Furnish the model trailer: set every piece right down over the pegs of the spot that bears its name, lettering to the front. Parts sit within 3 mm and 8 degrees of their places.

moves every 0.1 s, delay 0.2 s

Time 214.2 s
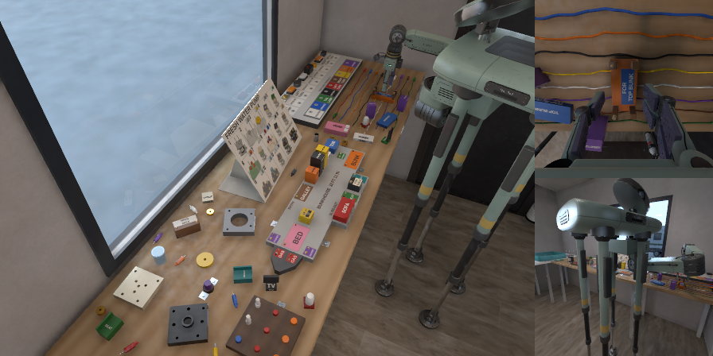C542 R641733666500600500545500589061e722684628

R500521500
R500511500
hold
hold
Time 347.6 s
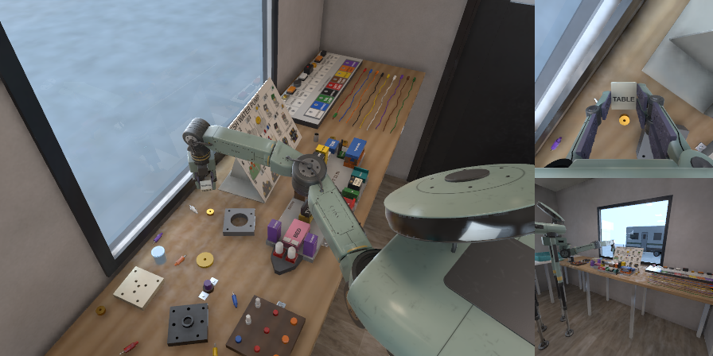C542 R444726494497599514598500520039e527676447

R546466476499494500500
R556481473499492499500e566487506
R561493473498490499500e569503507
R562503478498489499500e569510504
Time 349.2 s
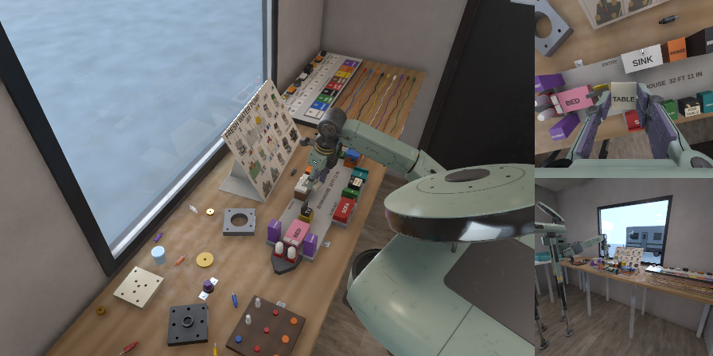C542 R540713481489599509564500577039e621681431

R555513532501491499500
R551517534501492499500
R543520532501494499500
R530523523501496499500
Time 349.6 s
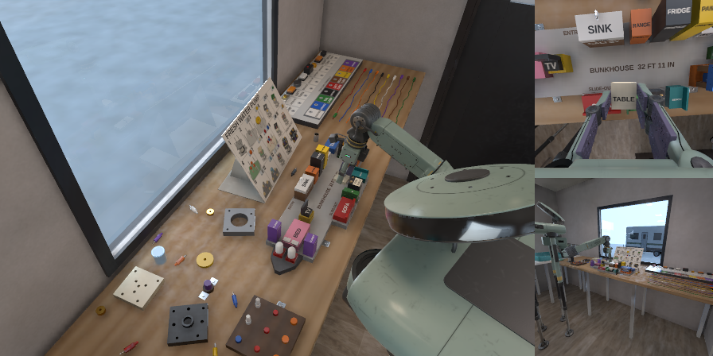C542 R566719494487599507550501586039e629687424

R514521512
R504513505
R501505502500500500500
hold
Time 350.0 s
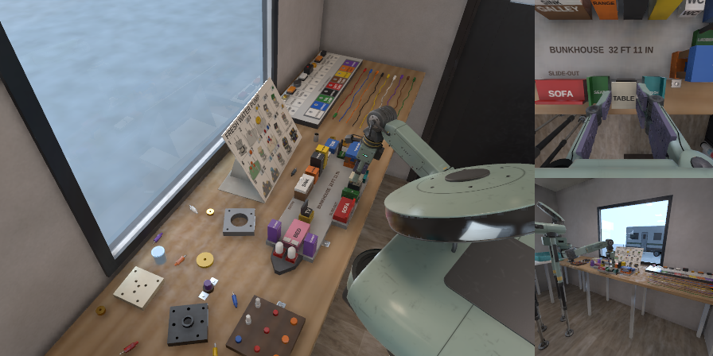C542 R579727504487599506545500589039e630692424

hold
hold
R500500499503500505500
R501501499505500509500
R502503499504500507500
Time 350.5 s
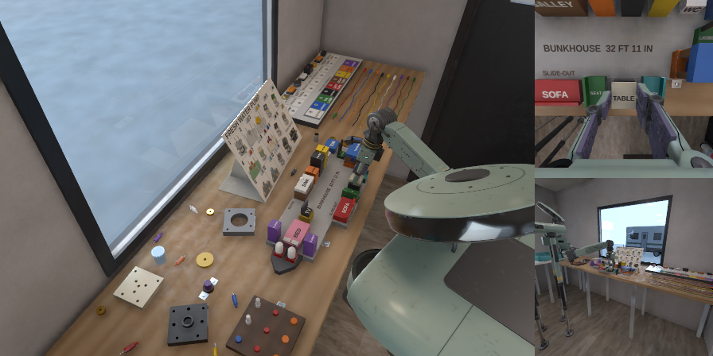C542 R579729504487599506545500589039e630693424

R500505500
R499506500
R500506500
hold
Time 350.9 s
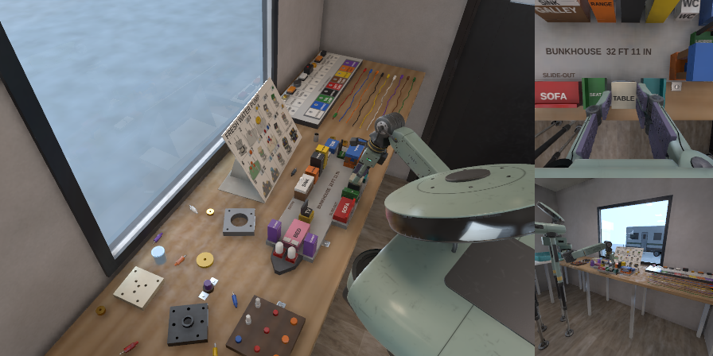C542 R580730504478597511545499589039e633697421

R500502500
hold
hold
R500500500
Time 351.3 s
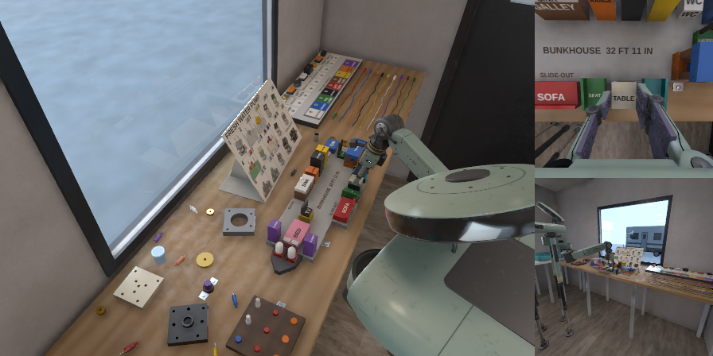C542 R579731504479597512545499589039e633698421

hold
hold
hold
R500500500500500500510
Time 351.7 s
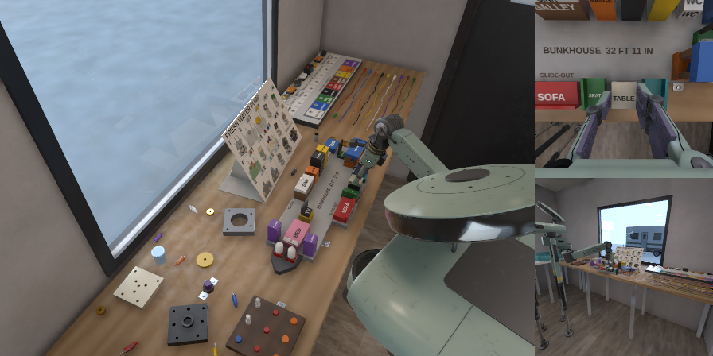C542 R579731504479597511545499589039e633698421

R500500500500500500508
hold
hold
hold
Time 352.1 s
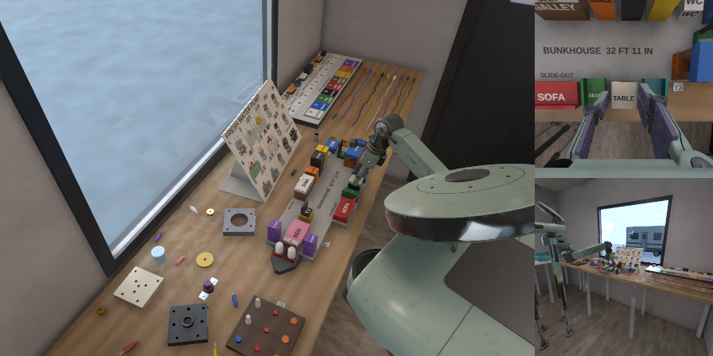C542 R579731504479597511545499589047e633698421

hold
R500491500500500500533
R500480501
R500468500
R500461500
R500457500
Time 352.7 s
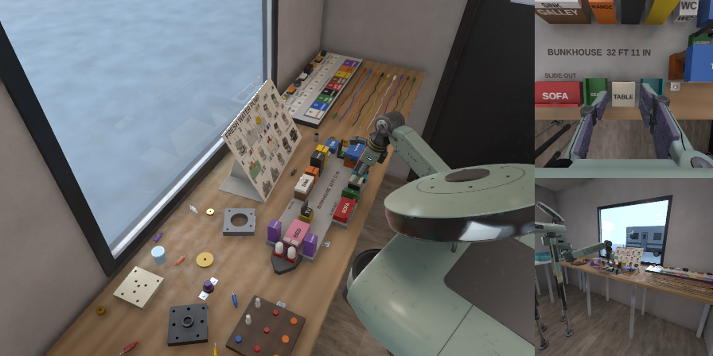C542 R580727504479597511545499589054e633695421

R500459500
R499468500e493475502
R500479500e496476497
R500489500e498485497
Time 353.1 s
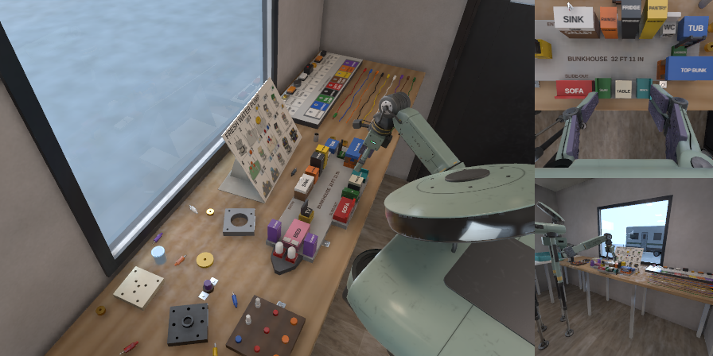C542 R580709504479597511545499589080e630685423

R500496500e499495499
hold
hold
hold
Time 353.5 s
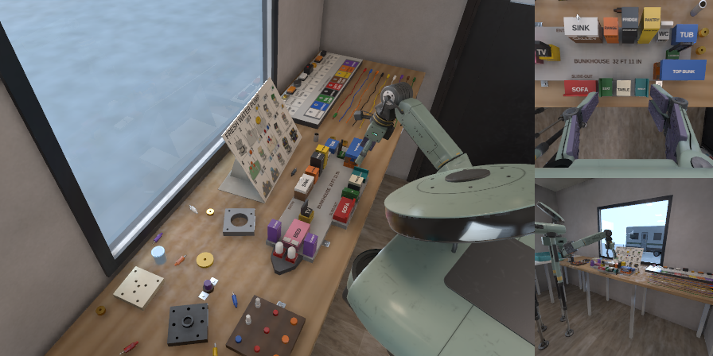C542 R579703504479597511545499589080e629679422

hold
hold
hold
hold
